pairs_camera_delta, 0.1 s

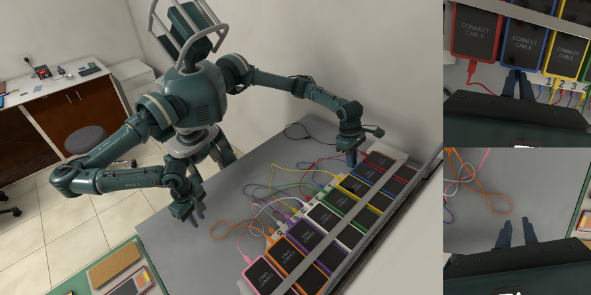R -77 235 722, 24 78 58, -56 60 -57, 23. L 487 57 829, 29 86 43, -79 47 -40, 11. Base. Camera 766, -10 -74 -66

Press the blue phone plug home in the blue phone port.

R: position x=+1 y=+1 z=+0 rotation rx=+0.1 ry=-0.1 rz=+0.1 | L: position x=+3 y=+0 z=-1 rotation rx=-0.9 ry=+0.5 rz=-0.9 grip=-11 | base forward=+0 left=+0 turn_left=+0.0
